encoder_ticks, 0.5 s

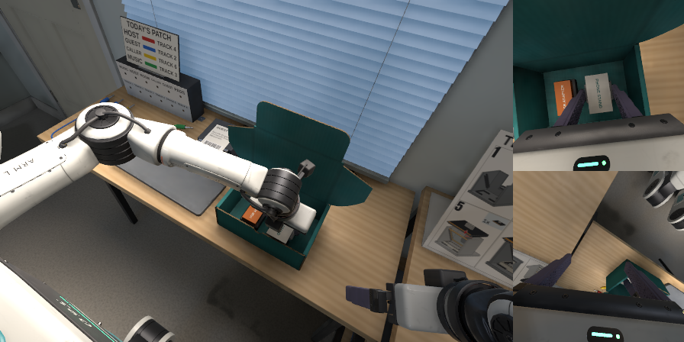R joints 42 69 -14 122 86 -104 15, 417 -337 160, 31 14 -94, -43 90 0, 128. L joints 93 -6 -99 74 -105 79 82, 519 -98 37, 34 0 -94, -1 -100 0, 64. Torso joints 204. Base. Camera 180 -182 634, 58 29 -76, 50 -86 4
2527,2839,1889,3439,3030,863,2221,128,3102,1982,926,2890,854,2947,2983,64,204,0,0,2048

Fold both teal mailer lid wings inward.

2527,2839,1890,3439,3030,864,2221,128,3120,1984,941,2893,869,2965,2977,64,204,0,0,2048
